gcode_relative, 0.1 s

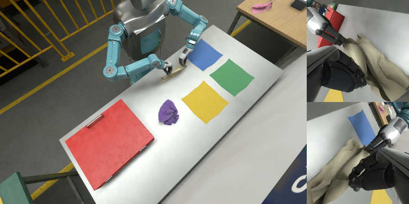R 470 -74 88, 30 -1 -95, 0 100 -1, 0, tips 19 47 124, 26 57 125, 6 43 123. L 475 92 74, 31 1 -95, 0 100 1, 0, tips 17 -45 124, 21 -59 125, 5 -51 125. Base. Camera 924 -526 1039, -33 21 -92, 61 79 -4

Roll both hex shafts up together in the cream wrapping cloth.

T1 G91 G1 X18.2 Y-0.3 Z-3.7 A-0.1 B2.4 C0.0 S0.0
T2 G91 G1 X14.0 Y-0.1 Z-2.4 A0.1 B2.4 C0.0 S0.0
